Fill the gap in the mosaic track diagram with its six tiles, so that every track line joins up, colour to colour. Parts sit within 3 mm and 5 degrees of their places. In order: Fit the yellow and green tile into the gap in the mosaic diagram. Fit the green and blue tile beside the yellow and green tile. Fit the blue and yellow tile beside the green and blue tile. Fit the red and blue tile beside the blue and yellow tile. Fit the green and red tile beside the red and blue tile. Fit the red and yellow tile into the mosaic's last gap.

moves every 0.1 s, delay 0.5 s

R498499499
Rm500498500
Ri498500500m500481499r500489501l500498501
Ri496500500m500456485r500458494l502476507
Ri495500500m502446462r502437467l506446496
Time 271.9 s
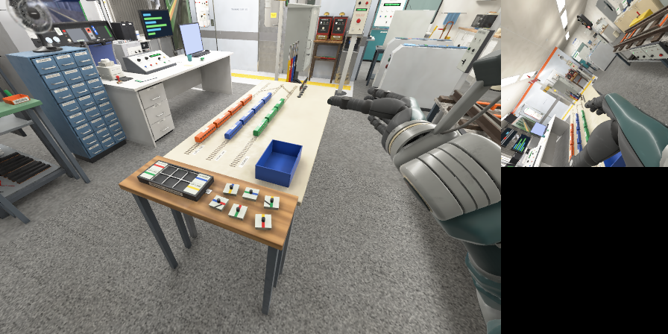C539 R548535345447501585584509553096t515488623i521606624m504606625r487607622l472604602e604594273 E502539

Rm502461457r503451448l507440467
Ri498500500m502484471l505464455
Rl501491466
Rm500499494l500501485
Rm500500495r500501495
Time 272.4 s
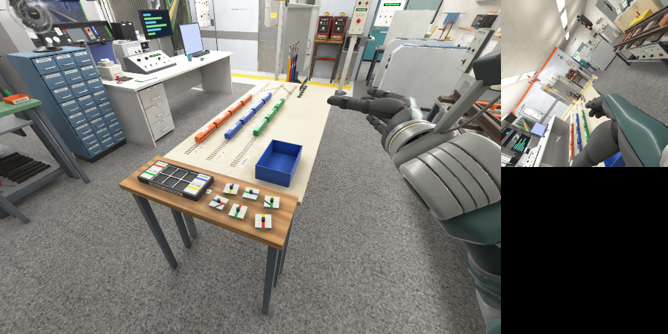C539 R548535345447501585584509553090t515488623i519605624m504582622r487588622l472596606e604594273 E502539

R499500499
Rr500500498e502500494
Rr500500499
Re503498490
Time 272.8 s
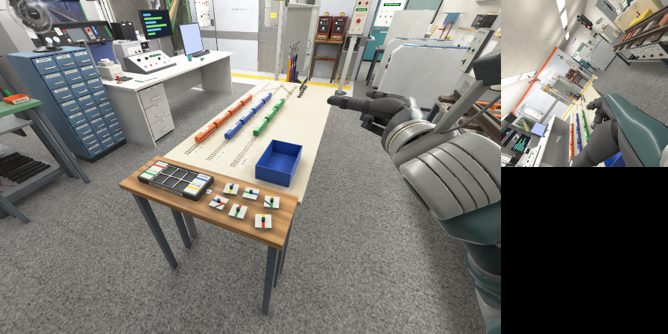C539 R548535345447501585584509553071t515488623i515605624m506543579r490539571l479538565e604594273 E502539

Re503496487
R499500498e503495484
Re503495483
Re503493483
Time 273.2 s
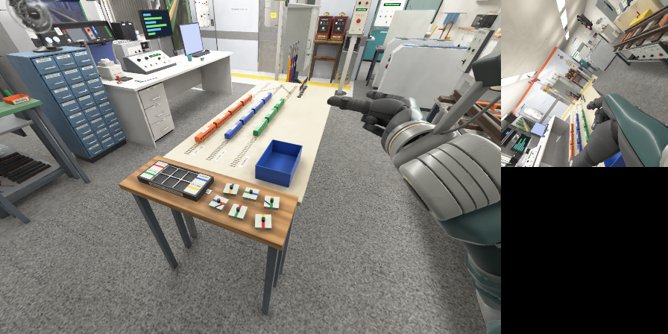C539 R548536345447501585584509553072t515488623i515606624m506543574r490540567l479539560e604594272 E502539

R498500499e502492483
Re502492482
Re501491482
Re501491482
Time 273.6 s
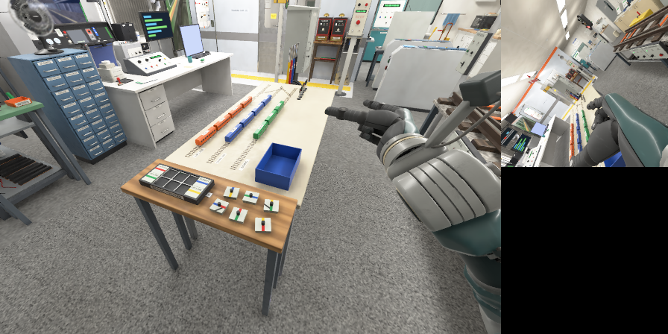C539 R548541345447501585584509553072t515488623i515606624m506543574r490540566l479539560e604598268 E502539

Re501490482
Re500489482
R498499499e500489482
Re500489484
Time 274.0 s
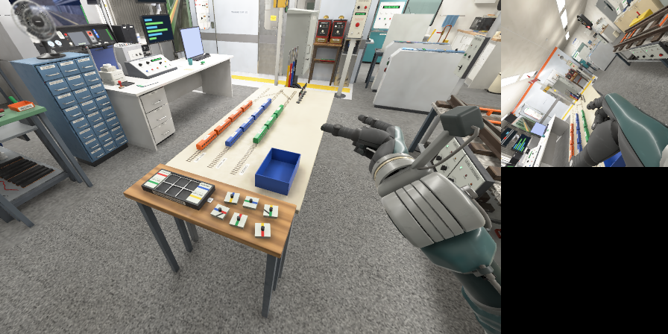C539 R548550345447501585584509553072t515488623i515606624m506543574r490540566l479539560e605603262 E502539

Re500491486
Re500493489
R499499500
Re501496495
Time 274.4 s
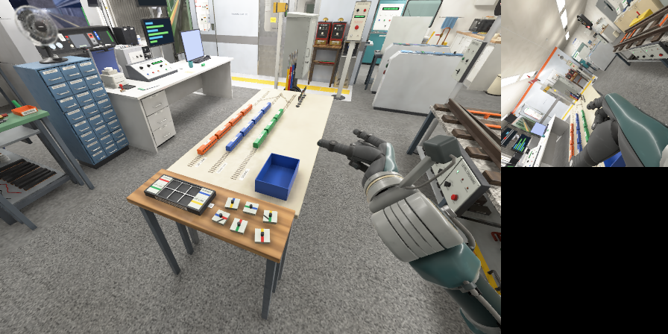C539 R548558345447501585584509553072t515488623i515606624m506543574r490540566l479539560e605607255 E502539

hold
hold
hold
hold
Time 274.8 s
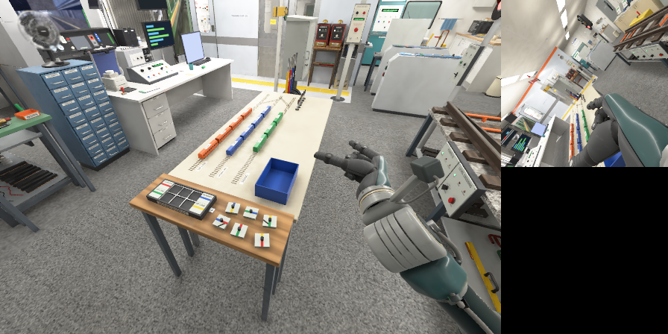C539 R548565345447501585584509553072t515488623i515606624m506543574r490540566l479539560e604610250 E502539

B501502499
B503507495
B507515489
B511523483
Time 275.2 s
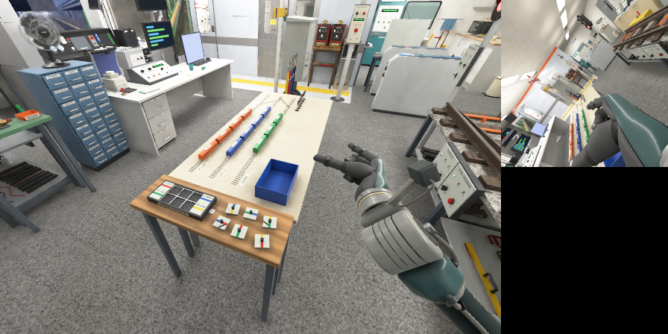C539 R548567345447501585584509553072t515488623i515606624m506543574r490540566l479539560e604611249 E502539

B516530478
B519537473
B522543469
B525548465
B527552461
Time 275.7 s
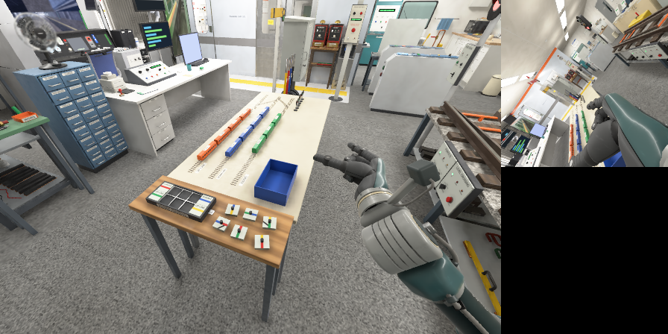C538 R548566346447501585584509553072t515488623i515606624m506543574r490540566l479539560e603611250 E502539

B529555458
B531558456
B532561455
B533562454
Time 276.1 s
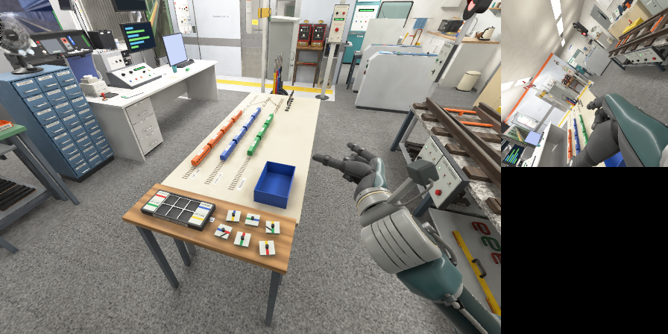C538 R548566346447501585584509553072t515488623i515606624m506543574r490540566l479539560e603611249 E502539

R498499499 B533562454
B532560454
B531558455
B530556458
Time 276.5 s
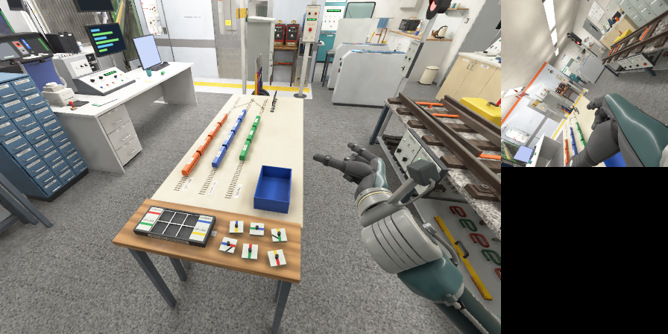C538 R548566346447501585584509553072t515488623i515606624m506543574r490540566l479539560e604611249 E502539

B528553461
B525548464
B522543468
B518537473
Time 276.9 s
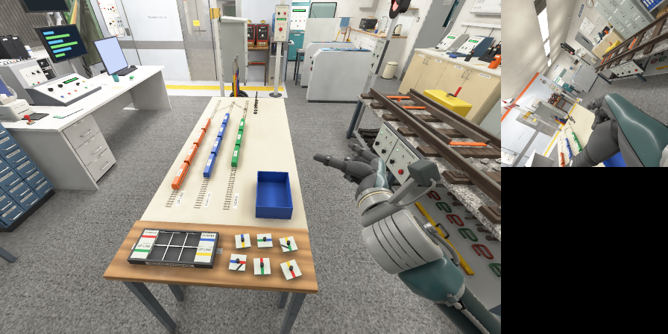C539 R548566346447501585584509553072t515488623i515606624m506543574r490540566l479539560e605611249 E502539

B515530477
B512523482
B508516488
B504509494
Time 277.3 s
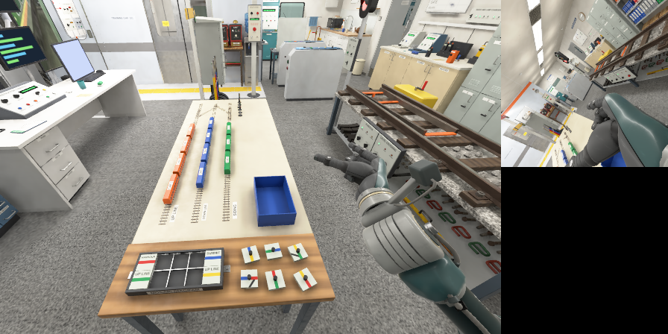C539 R549566345447501585584509553072t515488623i515606624m506543574r490540566l479539560e605611248 E502539

hold
hold
hold
hold
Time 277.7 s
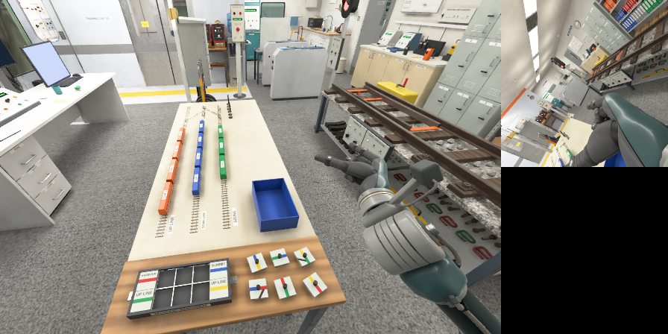C539 R549566345447501585584509553072t515488623i515606624m506543574r490540566l479539560e605611248 E502539

hold
hold
hold
hold
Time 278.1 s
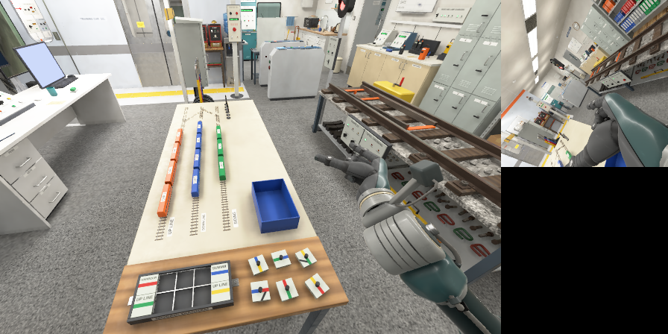C539 R549566345447501585584509553072t515488623i515606624m506543574r490540566l479539560e605611248 E502539

E503509
E511532
E521563
E528587
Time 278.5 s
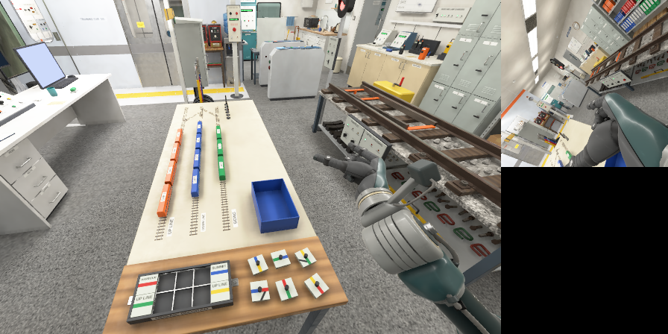C539 R548566345447501585584509553072t515488623i515606624m506543574r490540566l479539560e604611249 E502539

E530592
E525576
hold
hold
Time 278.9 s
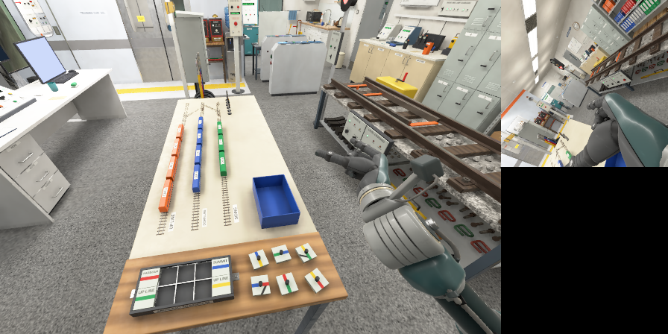C541 R550565345448501585585509552072t515488623i515606624m506543574r490540566l479539560e604610248 E503541

hold
hold
hold
hold
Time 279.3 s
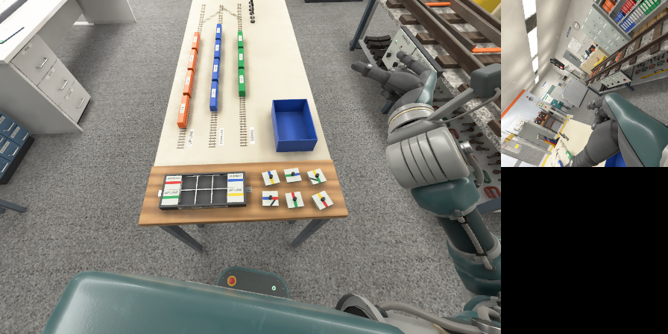C562 R563559343458501591590509542072t515488623i515606624m506543574r490540566l479539560e606603240 E509562

hold
R498505498t500504501i500496501
R498513497499500499500t500510502i500491502
R498523495495501497500t500511501i500488501
R497533494490502495500t500513500i500487500e502499486
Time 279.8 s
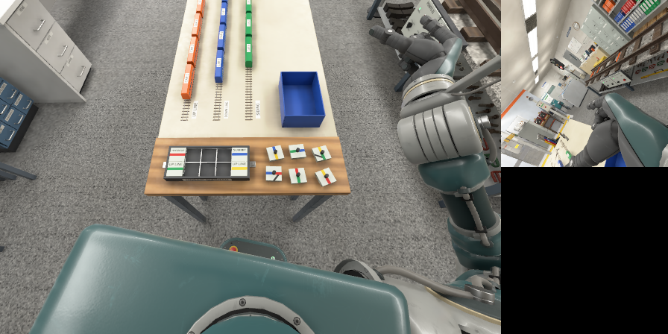C566 R565558343460501592591509540072t515488623i515606624m506543574r490540566l479539560e606602239 E511566

R497543493485503493500t500510500i500489500e503497489
R496549491481504491500t500511500i500488500e502498493
R496552491479505490500t500512500i500488500e500500498
R496553491479505490500t500511500i500488500e497503502
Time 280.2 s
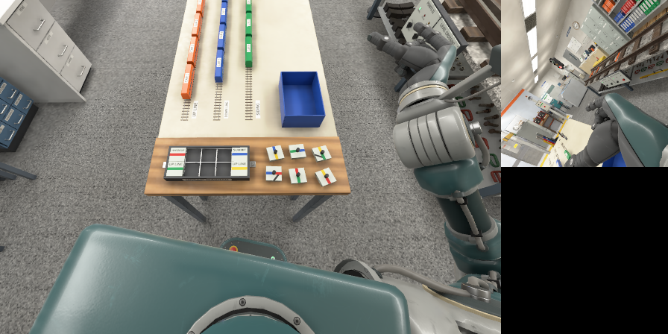C566 R565562342460503592591509539061t515495625i515598625m506543574r490540566l479539560e605603237 E511566

R496554492478505491500t500510500i500495500e494507505
R497554492478505491500t500498500e491510508
R496553492478504491500t500506499i500490499m500500499r500501499l500501499e489512510
R496554492478504491500t500501500i500498500m500500501r500501500e487513511
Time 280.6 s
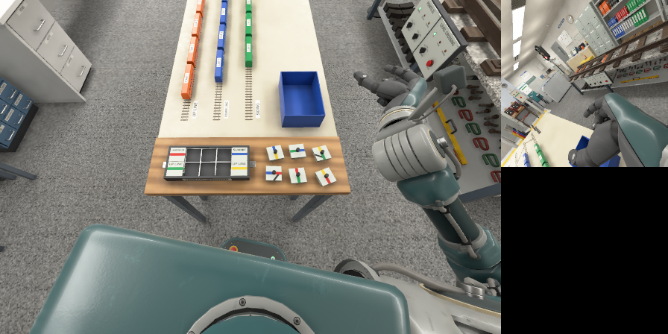C566 R565582339467529590594506533038t515509625i515582626m506543574r490540566l479539560e606603233 E511566

R496554493478505491500t500505499i500496499m500500501e485513513
R496554494478505492500t500501500i500503500e482514514
R497554497478505492500e481514517
R497554501479504493500e481513518
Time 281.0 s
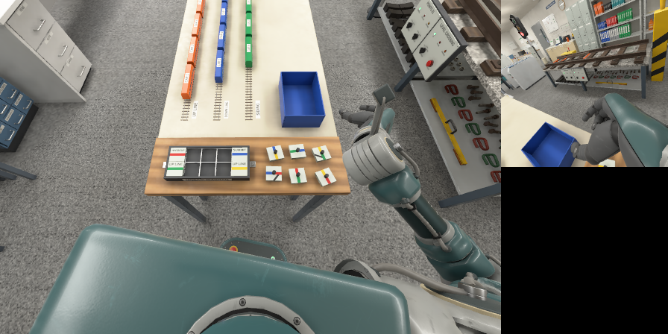C566 R564607335479560577597502524027t515517625i515574626m506543574r490540566l479539560e603607235 E511566

R498547504484503495500e483510514
R498539505490502497500e487508509
R499526504496501498500e492505504
R499515503e496503501
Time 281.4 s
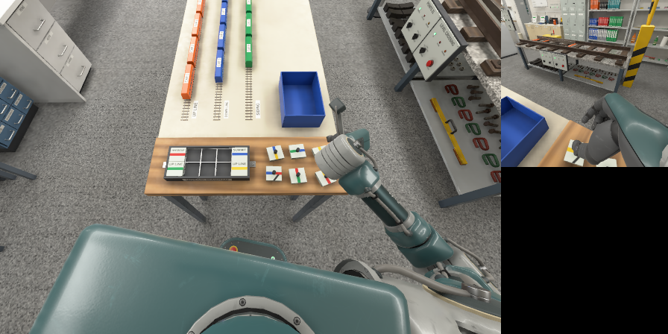C566 R564632331493584554598497518020t515521624i516571625m506543575r490541566l478539559e596613240 E511566

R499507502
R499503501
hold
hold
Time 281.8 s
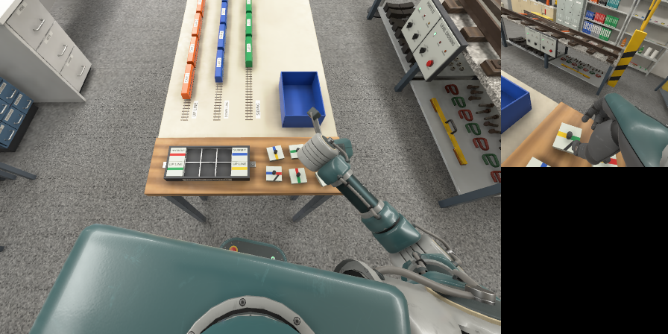C566 R563652332501594535599493515021t515521624i516572625m506543575r490541566l478539559e589618246 E511566

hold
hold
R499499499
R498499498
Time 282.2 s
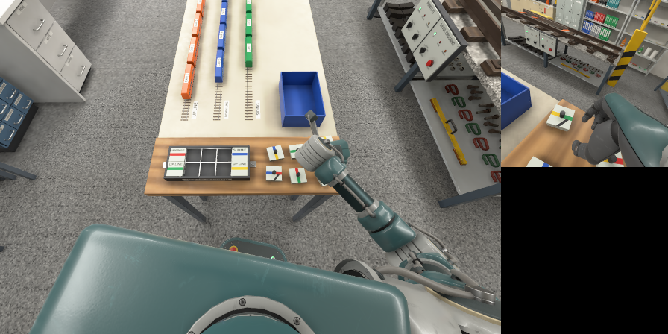C566 R564655333501594535599493515021t515521624i516572625m506543575r490541566l478539559e587619246 E511566

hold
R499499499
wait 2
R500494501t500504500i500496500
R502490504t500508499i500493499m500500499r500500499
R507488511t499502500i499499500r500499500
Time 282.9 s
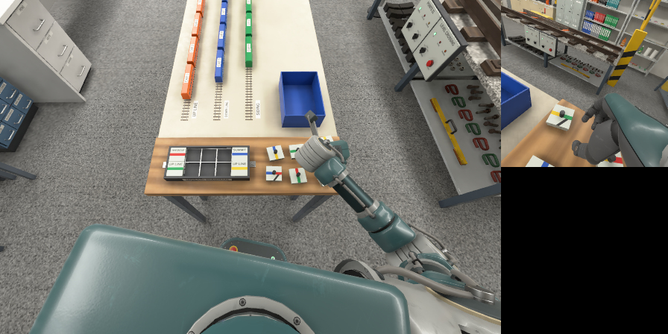C566 R563655333501594535599493515021t515521624i516572625m506543575r490541566l478539559e587619246 E511566

R511490518t500504499i500496499
R512501522501500500500t501513497i502487497m500500498r500500498l501500498
R510513521t500501500i500499500m500500501r499500500l501500500
R506515515t500495501i499505501r500500501e499498506
R503510508t499492502
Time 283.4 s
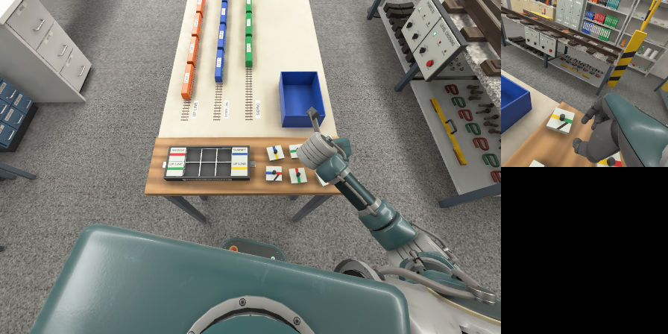C566 R564652335501594535599493515014t515526624i516567625m506543574r490541566l478539559e588618247 E511566

R500505503i499503501
hold
hold
hold
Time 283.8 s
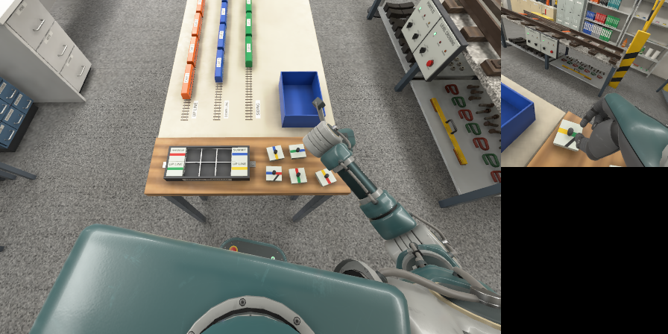C566 R569655344501593536599493515006t515531623i516563624m506543574r490540565l479539559e587617251 E511566

R499505501
R499510503
R499511504
R499509504
R500506502
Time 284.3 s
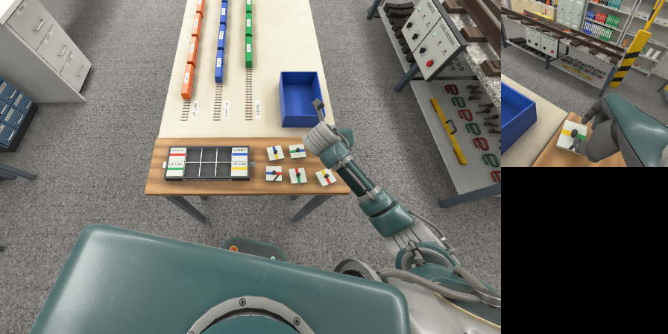C566 R570657345501593536599493515015t515525624i515568625m506543575r490540566l479539559e587617253 E511566

R500503500
R499501500
hold
hold
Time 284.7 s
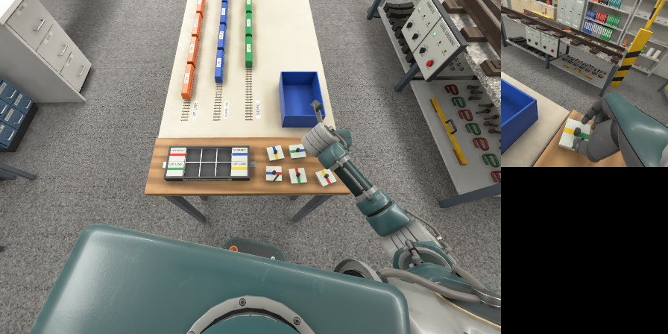C566 R570660347501593536599493515015t515525624i515568625m506543575r490540566l479539559e586618253 E511566

R499500499
hold
hold
Rt500506500i500495500
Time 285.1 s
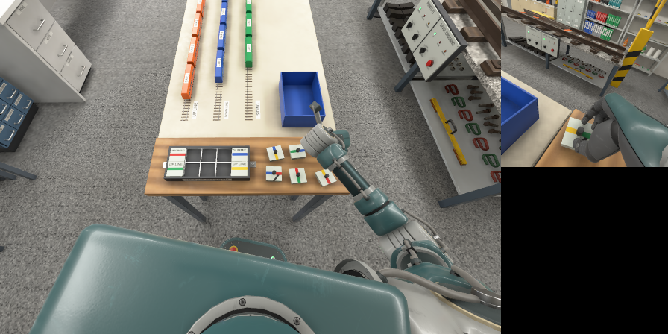C566 R570662348501593536599493515015t515525624i515568625m506543575r490540566l479539559e585618253 E511566

hold
Rt500506500i500494500
Rt500505500i501494500
Rt500504500i501494500
Rt500505500i501494500
Rt500505500i500499500
Rt500503499i501496499m500500499r500500499
R499498500m500500497r500500498l500500499
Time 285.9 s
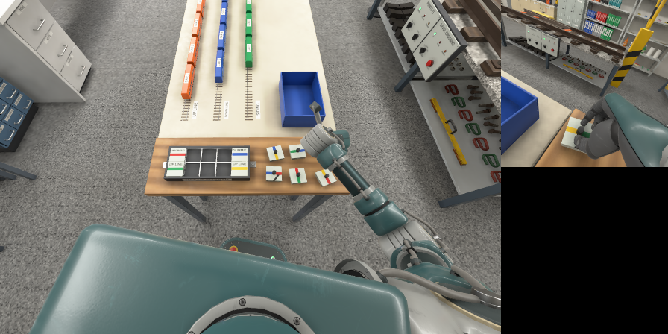C566 R570662347501593536599493515007t515531625i515563626m506543575r490540566l479539559e585618253 E511566

R499494500i500495498l500500498
R499488500m500500497r500501498
R499482499
R499481499
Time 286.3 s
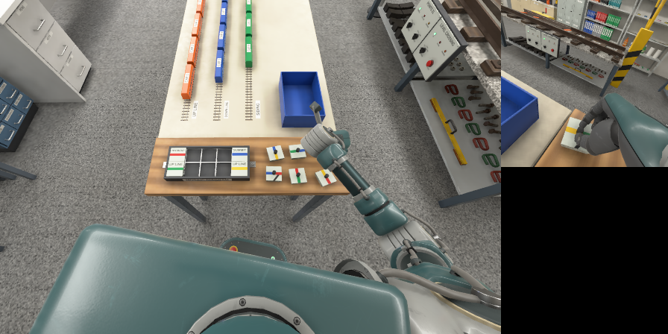C566 R570662347501593536599493515002t515534625i516559626m506543575r490540566l479539559e585618253 E511566

R499485499i500498500r500500499l500500499
R499490499
hold
hold
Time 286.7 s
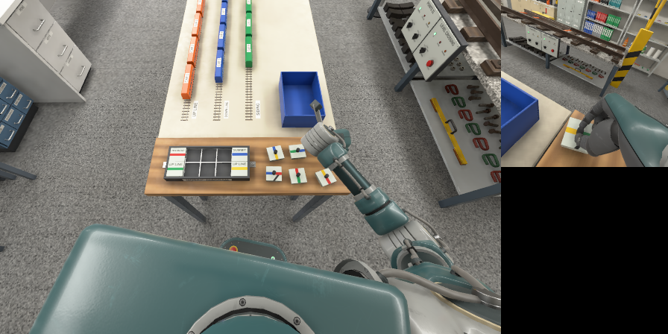C566 R570659347501593536599493515002t515533625i516558625m506544571r490541564l479539557e585618254 E511566

hold
R494495499e502498503
R488489498500499500500
R478482497500495500500
